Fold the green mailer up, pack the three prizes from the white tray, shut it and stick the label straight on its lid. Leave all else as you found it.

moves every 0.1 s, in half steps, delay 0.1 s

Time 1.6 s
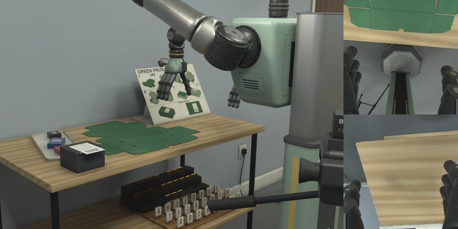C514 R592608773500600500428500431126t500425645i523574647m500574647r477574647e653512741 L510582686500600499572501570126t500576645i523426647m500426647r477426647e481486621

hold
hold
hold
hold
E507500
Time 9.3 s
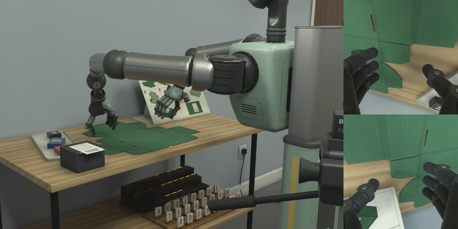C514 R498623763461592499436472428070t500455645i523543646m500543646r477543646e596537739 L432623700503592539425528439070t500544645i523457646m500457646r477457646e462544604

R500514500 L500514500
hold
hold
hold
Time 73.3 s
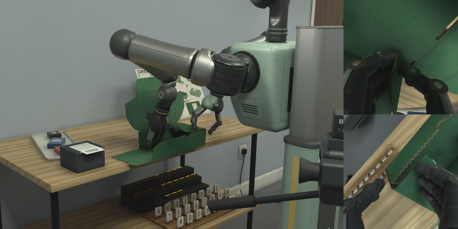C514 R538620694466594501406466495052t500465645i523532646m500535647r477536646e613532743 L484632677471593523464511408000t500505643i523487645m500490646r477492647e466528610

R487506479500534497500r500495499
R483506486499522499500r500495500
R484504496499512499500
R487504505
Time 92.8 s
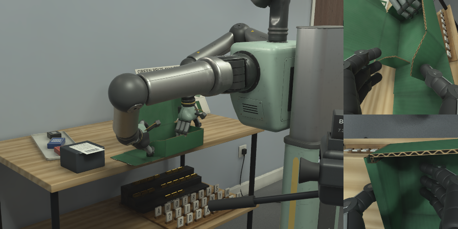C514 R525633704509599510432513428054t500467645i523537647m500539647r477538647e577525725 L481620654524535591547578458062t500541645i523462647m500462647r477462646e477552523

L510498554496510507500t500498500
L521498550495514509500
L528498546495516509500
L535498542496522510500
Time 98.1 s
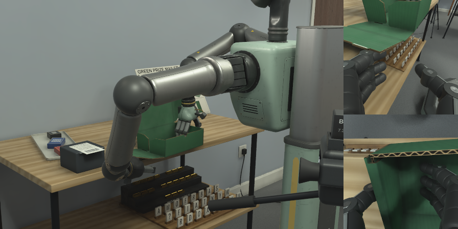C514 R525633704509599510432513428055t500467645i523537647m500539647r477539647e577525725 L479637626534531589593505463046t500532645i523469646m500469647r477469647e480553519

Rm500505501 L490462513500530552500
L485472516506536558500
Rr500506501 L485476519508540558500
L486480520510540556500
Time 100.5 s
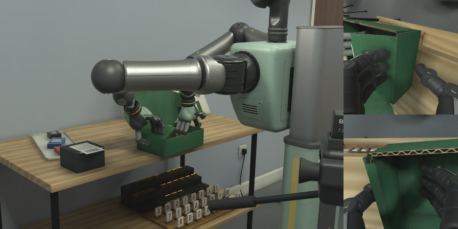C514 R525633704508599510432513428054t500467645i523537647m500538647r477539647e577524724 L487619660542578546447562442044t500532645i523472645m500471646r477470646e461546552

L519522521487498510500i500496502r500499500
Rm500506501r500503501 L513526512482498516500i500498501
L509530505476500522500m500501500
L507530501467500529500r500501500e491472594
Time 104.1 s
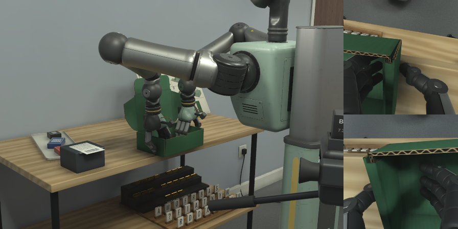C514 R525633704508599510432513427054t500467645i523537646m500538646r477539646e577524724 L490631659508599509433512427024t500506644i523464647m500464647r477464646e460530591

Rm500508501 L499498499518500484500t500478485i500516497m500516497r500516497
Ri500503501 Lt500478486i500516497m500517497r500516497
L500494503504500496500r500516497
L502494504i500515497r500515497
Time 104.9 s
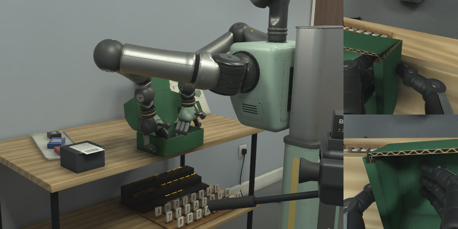C514 R525633704508599510432513427054t500467645i523536646m500538646r477539646e577524724 L489632659517597518435525428008t500500642i523475646m500475646r477474645e458535579

L503494506500502500500r500511497
L506494508490502510500t500477486i500509498m500509498r500510498
Rm500510502 L507496510479500519500i500509498m500509498e512468580
L509496511474500525500e519460599
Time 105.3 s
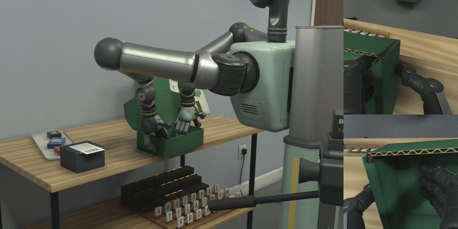C514 R525633704509599510432513427053t500467645i523536647m500538646r477538646e577524724 L489632659512598513434518427004t500498642i523477645m500477645r477477645e459533582

Ri500505501 L509498511474502525500t500478485
Rm500511501 L507500510472502526500t500477484
Ri500505501r500499501 L507502510474500525500
L506504508481500517500e536484578
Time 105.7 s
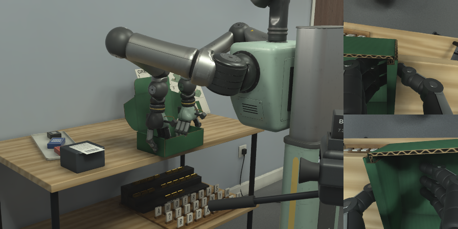C514 R525633704509599510432513427054t500467645i523537646m500538646r477539647e576524724 L490631659494600493433491427004t500499643i523477645m500477645r477478645e464526603

L504506507489500509500e527488550
L503506506499500501500e509494514
L503506506506500494500
L502506504510500490500
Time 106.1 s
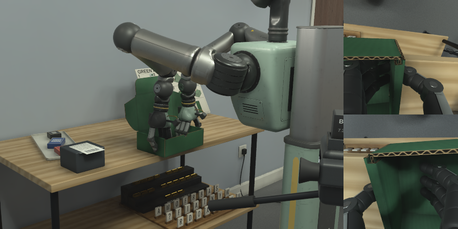C514 R525633704508599510432513427054t500467645i523537646m500539646r477539647e576524724 L490631659489599488434484427004t500500643i523478645m500478645r477478645e468523613

L502504504510500490500
L503504506511500488500
Ri500505502 L504504504514500488500
L504502504515500487500
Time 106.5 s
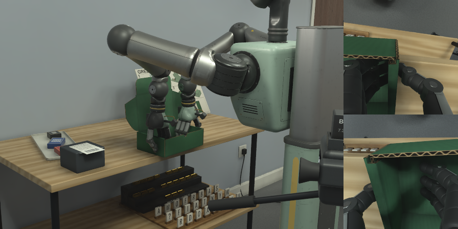C514 R525633704508599510432513427054t500467645i523537646m500539646r477539646e577524724 L490631659497600496433495426004t500499643i523478645m500478645r477478645e465525605

L503502506517500485500
Rr500498502 L504500504518500484500
L504500504519500483500
Rm500511502 L503498506521500481500
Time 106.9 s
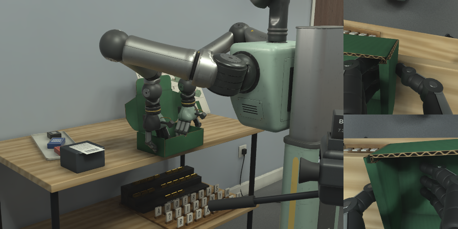C514 R525633704509599510432513427054t500467645i523537647m500538646r477539647e577524724 L489631659507599508433511426004t500499643i523477646m500477646r477477645e461528592

Rr500498501 L504496504519500483500
L504496504514500488500
Rm500511501 L504494507
Ri500506501
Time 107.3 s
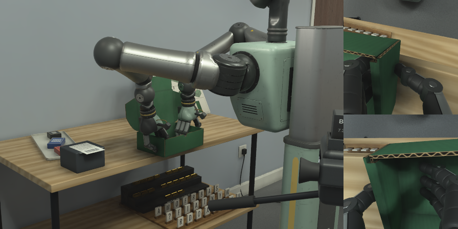C514 R525633704508599510433513427054t500467645i523537647m500539647r477539647e577524724 L489632658517597518435525428004t500498642i523477646m500476646r477476646e459533580

hold
Lt500481487
R507522507 Lt500483489i500507497m500508497r500508497
R507510507i500506501m500511501 Lt500485491i500506498m500506498r500507498
R507484504 Lt500487492i500505498r500506498
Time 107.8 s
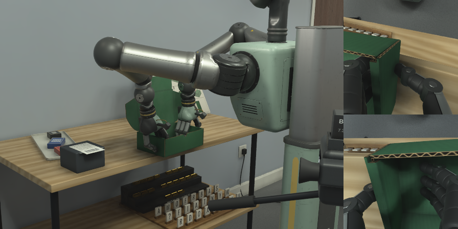C514 R525633704509599510433513427055t500467645i523538647m500540647r477540647e577524724 L489632659517597518435525428004t500498642i523476646m500476646r477476646e459533579

R506454500r500497500 Lt500488493m500505498r500506498
R504428498i500498500m500499500 Lt500489494
R506420503i500494499m500491499e517438485 L503498500t500490494
R508426527496502504500i500493499m500489499r500499499e538434498 L497500514499502501500t500491495
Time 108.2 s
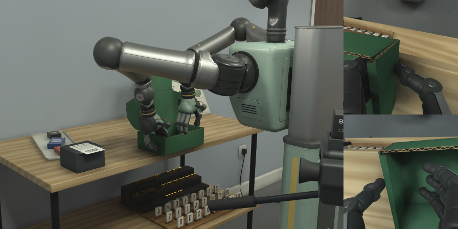C514 R526622705511599512432516428063t500467645i523541648m500547648r477537647e578519723 L489631660517597519435526428004t500497642i523475646m500475646r477475646e459533579

R510436554489502512500i500494499m500491499r500499499e567454523 L491500530497504503500
R515454580482504516500i500496500m500494500r500498500e589492552 L486500550496504504500r500507498
R518466594479504519500i500496500m500495500r500498500e596514559 L482500560494504506500
R518470597481504520500m500496500r500497500 L479498563494504506500
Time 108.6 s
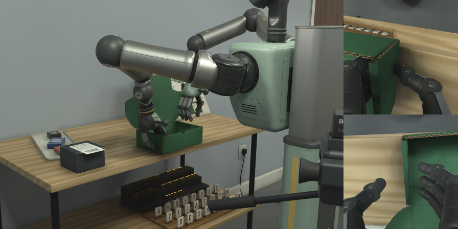C514 R528610718502600503430503429052t500467645i523534647m500537647r477535647e592509727 L487631667516597516433523429005t500497642i523475646m500475646r477475646e459532587

R516472593482504519500m500496500r500497500 L480498558494504506500e517490575
R512474578483504517500 L480498558496504507500e522490576
R511480561488504513500 L479500560496504507500
R508490532495502509500 L483500550496504504500
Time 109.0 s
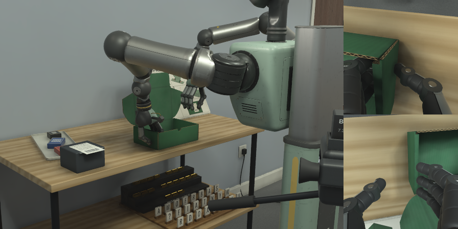C514 R530604736489599489429484432048t500467645i523532647m500533647r477533647e610512736 L482631681512599512430517431005t500497642i523475646m500475646r477475646e463529602

R502496510 L485498539497502506500t500491496i500506499
L492498520
Lm500506499
Lt500490495r500508498
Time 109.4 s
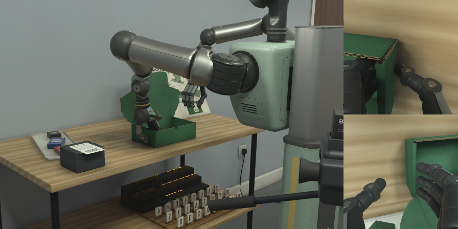C514 R531604739486598488429482432048t500467645i523532647m500532647r477532647e614513738 L480631688510599509429514431005t500497643i523475646m500475646r477475646e466529612

hold
L500498497500500500500
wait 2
R504498498 L501498499
hold
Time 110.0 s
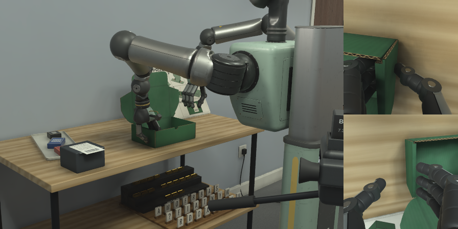C514 R531604739486598488429482432048t500467645i523532647m500532647r477532647e614513738 L480631688510599509428514431005t500497643i523475646m500475646r477475646e466529612

hold
hold
B503502500
B512508500
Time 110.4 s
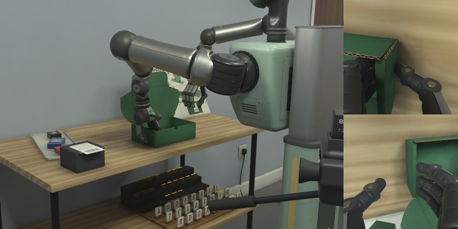C514 R531604739486598488429482432048t500467645i523532647m500532647r477532647e614513738 L480631688510599509428514431005t500497643i523475646m500475646r477475646e466529612

B524517500
B535525500
R490504499500500497500 B542530500
B545532500
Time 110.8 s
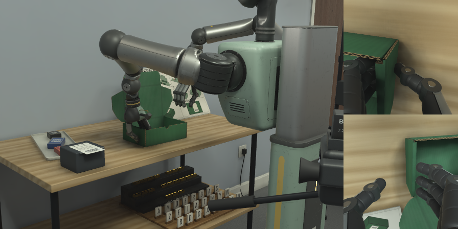C514 R518604742486598488429482432048t500467645i523532647m500532647r477532647e603513740 L466631691510599509428513432005t500497643i523476646m500475646r477475646e456530614

B543531500
B536526500
L506496497500500500500 B526519500
B514510500
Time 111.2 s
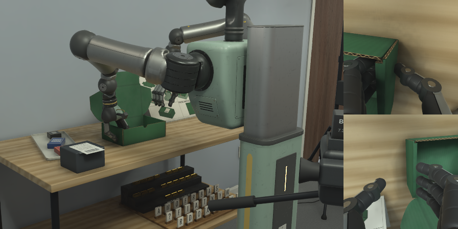C514 R496604746487598488428482432048t500467645i523532647m500532647r477532647e581513744 L444631695510599509429514431005t500497643i523475646m500475646r477475646e433529618

R508496497
hold
hold
hold
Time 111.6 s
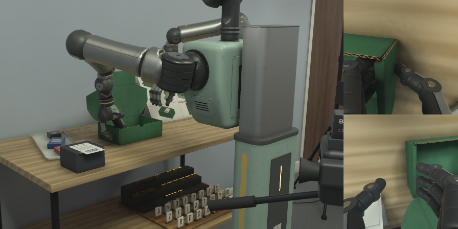C514 R494603746486598488428482432048t500467645i523532647m500532647r477532647e577513745 L443631695510599509428514432005t500497643i523475646m500475646r477475646e429529619

hold
hold
hold
hold
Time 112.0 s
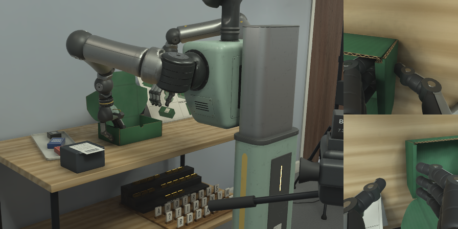C514 R494604746487598488428482432048t500467645i523532647m500532647r477532647e576513745 L442631695510599509429514431005t500497643i523475646m500475646r477475646e429530619

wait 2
Lt500496498i500504499m500504499r500504499
L501500499t500499500i500501500m500501500r500501500
Lt500501500i500499500m500499500r500499500
Lm500499500
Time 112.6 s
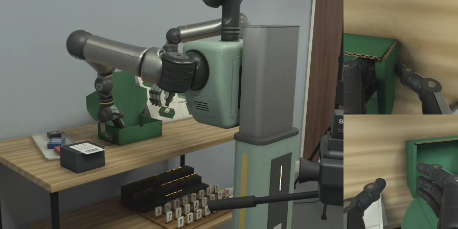C514 R494604746487598488428482432048t500467645i523532647m500532647r477532647e576513745 L443631695510599509429514431006t500498643i523475646m500475646r477475646e429530619

Lt500501500i500499500m500499500r500499500
Lt500501500i500499500m500499500r500499500
Lt500506500i500495500m500495500r500495500
Lt500516500i500491500m500492500r500492500
Lt500524500i500489500m500489500r500489500
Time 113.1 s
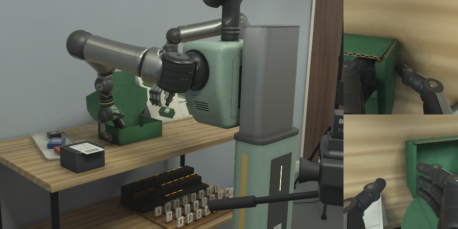C514 R494604746487598488428482432048t500467645i523532647m500532647r477532647e576513745 L443631695510599509429514431013t500501644i523471646m500471647r477471646e429530619

Lt500526501i500488500m500488500r500488500
Lt500524501i500488500m500487500r500487500
Lt500520501i500487500m500487500r500487500
Lt500517500i500487500m500488500r500487500
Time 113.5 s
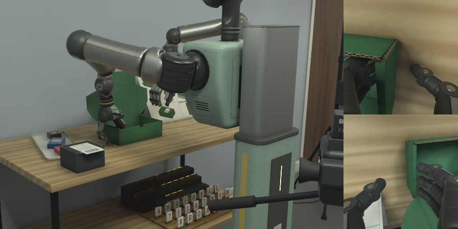C514 R494604746487598488428482432048t500467645i523532647m500532647r477532647e576513745 L443631695510599509429514431053t500528645i523458647m500457647r477457646e429530619

Lt500515500i500488500m500488500r500488500
Lt500513500i500490500m500490500r500490500
Li500494500m500494500r500494500
L501500499i500498500m500498500r500498500
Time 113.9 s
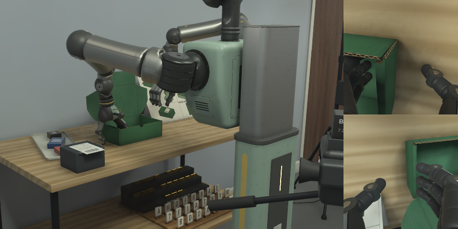C514 R494604746487598488428482432048t500467645i523532647m500532647r477532647e576513745 L443631695510599509429514431083t500544645i523444647m500444647r477444647e429530619

Li500501500m500501500r500501500
L500492497i500502500m500502500r500502500
L500472497i500503500m500503500r500503500
L500450497i500503500m500503500r500503500
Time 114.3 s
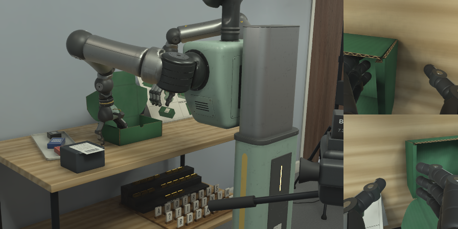C514 R494604746487598488428482432048t500467645i523532647m500532647r477532647e576513745 L442630695510599509429514431086t500547645i523444647m500444647r477444647e429529619

L500436497i500503500m500503500r500503500
L493432496500502500500i500503500m500503500r500503500
L479430493500508503500i500503500m500503500r500503500
L453446488502516504500i500503500m500503500r500504500
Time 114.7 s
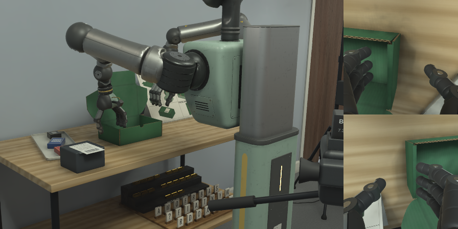C514 R494604746487598488428482432048t500467645i523532647m500532647r477532647e576513745 L441617695510599510428514433083t500548645i523447647m500447647r477447647e430523616

L422472483502528507500i500504500m500503500e505476491
L402492481502536510500m500503500r500503500e504484496
L396496481503538511500i500504500m500504500r500503500
L395498480503538511500i500503500r500503500e496512499
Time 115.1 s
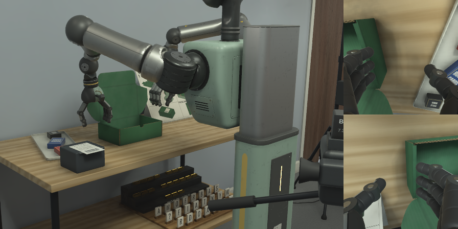C514 R494604746487598488428482432048t500467645i523532647m500532647r477532647e576513745 L424612692507599509414511450080t500548645i523451647m500450647r477450647e430518613

L398498480503538511500i500503500m500503500r500503500e494518503
L396498478503538511500e495522509
L395496480503538511500e496526513
L408498481503534511500e496528518
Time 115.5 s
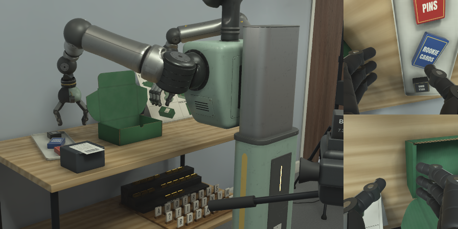C514 R494604746487598488428482432048t500467645i523532647m500532647r477532647e576513745 L401611688503599511403505476077t500548645i523454647m500453647r477453647e429520612

L423496485502528510500e502520521
L452496490502518507500e502516521
L482498496
L499498499500502503500
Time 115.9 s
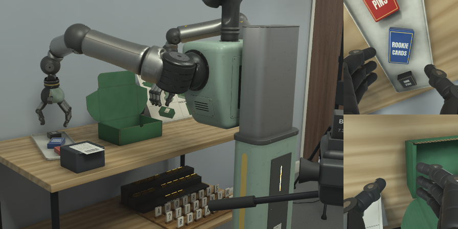C514 R494604746487598488428482432048t500467645i523532647m500532647r477532647e576513745 L386611685500599513400501494077t500548645i523454647m500454647r477453647e429524614

hold
hold
hold
hold
L504498496
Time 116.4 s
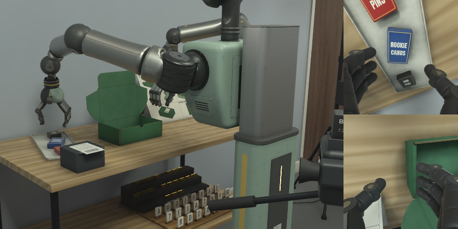C514 R494604746487598488428482432048t500467645i523532647m500532647r477532647e576513745 L386611685499599512400500494077t500548645i523454647m500454647r477453647e429524614

hold
L504498496
hold
hold
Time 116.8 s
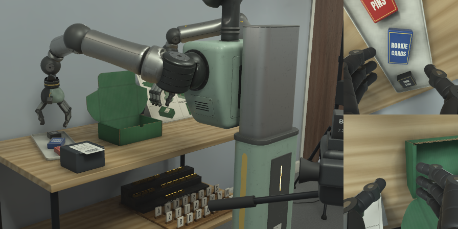C514 R494604746487598488428482432048t500467645i523532647m500532647r477532647e576513745 L387611685499599512400500494077t500548645i523454647m500454647r477453647e428524614

L503518503
L504540504500502500500
L506558506
L506562508500502500500
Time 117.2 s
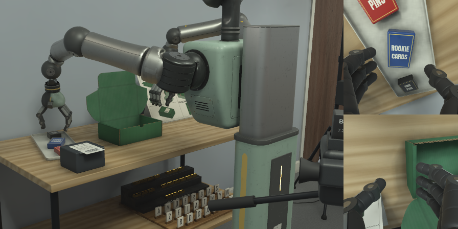C514 R494604746487598488428482432048t500467645i523532647m500532647r477532647e576513745 L387617686499599512400500495077t500548645i523454647m500454647r477453647e428527615

L506560506
L504550501
L501538499
L503526497
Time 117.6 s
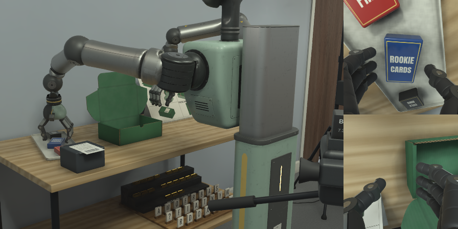C514 R494604746487598488428482432048t500467645i523532647m500532647r477532647e576513745 L387630687500599512400500496077t500548645i523454647m500454647r477453647e427534617

L503512497
L501502499
hold
hold
L503498497i500502500m500502500r500502500
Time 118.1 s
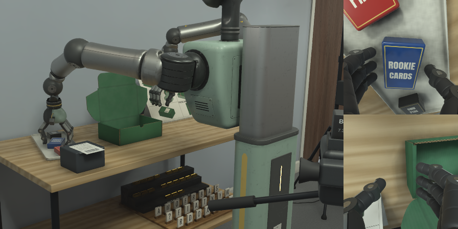C514 R494604746487598488428482432048t500467645i523532647m500532647r477532647e576513745 L387632687500599512400500496077t500548645i523454647m500454647r477453647e427536617

Lt500497500i500505500m500505500r500505500
Lt500493500i500508500m500508500r500509500
Lt500490500i500511500m500510500r500511500
Lt500490500i500512500m500512500r500512500
Lt500489500i500511500m500511500r500511500
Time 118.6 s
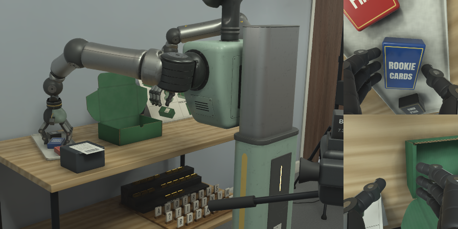C514 R494604746487598488428482432048t500467645i523532647m500532647r477532647e576513745 L387632687500599512400500496062t500542645i523463647m500462647r477463647e427536617

Lt500490500i500505500m500505500r500505500
Lt500499500i500501500m500501500r500501500
Lt500496499i500502499m500501499r500501499
Lt500493498i500504499m500504499r500504499
Lt500490498i500505499m500505499r500505499
hold
Li500506499m500505499r500505499
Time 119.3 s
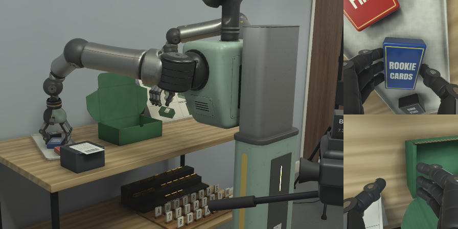C514 R494604746487598488428482432048t500467645i523532647m500532647r477532647e576513745 L387632687500599512400500496052t500537645i523467647m500467647r477467646e427536617

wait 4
L501496499
hold
hold
hold
L503484497
L503468497
L506436500500498500500
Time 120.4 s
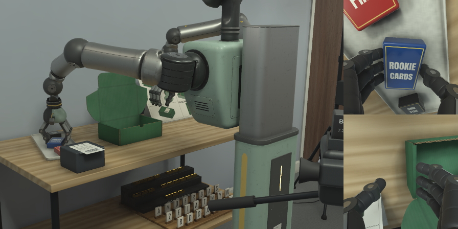C514 R494604746487598488428482432048t500467645i523532647m500532647r477532647e576513745 L387631687500599512400500496052t500537645i523468647m500468646r477468646e427536617

L518410501500494500500
L552418506500482500500
L585442509500468500500
L602464512501460499500
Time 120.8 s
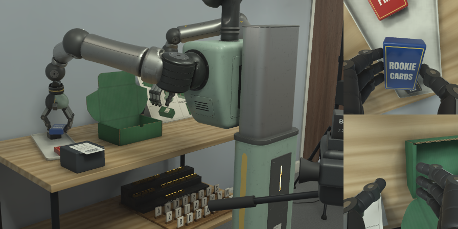C514 R494604746487598488428482432048t500467645i523532647m500532647r477532647e576513745 L392616688499599512401500489052t500537645i523468647m500468646r477468646e428527613

L608476515501456499500
L611480515501456499500e507482507
L611480515501456499500e515472519
L611482520501456499500e522468535
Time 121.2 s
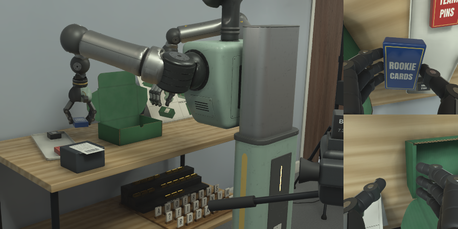C514 R494604746487598488428482432048t500467645i523532647m500532647r477532647e576513745 L414610690495599511409500459052t500537645i523468647m500468646r477468646e427523610

L605486532500460497500e529472550
L589498552499470499500e534490571
L571510571500480500500e539508587
L564512583501490499500e546512591
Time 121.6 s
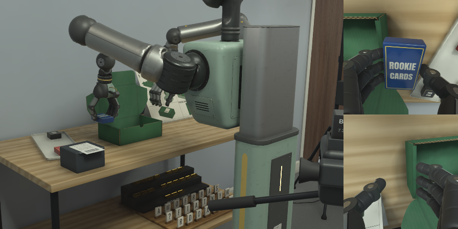C514 R494604746487598488428482432048t500467645i523532647m500532647r477532647e576513745 L436608697492599509424500435052t500537645i523468647m500468646r477468646e433518619

L563508585501496499500
L573502580
L578496575e570498581
L578498569e577490573
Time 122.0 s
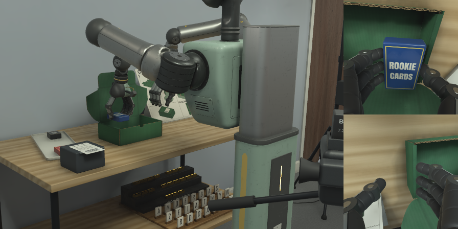C514 R494604746487598488428482432048t500467645i523532647m500532647r477532647e576513745 L451610716492599509427500431052t500537645i523468647m500468646r477468646e444520638

L572508563
L549536541
L522562518
L506570503
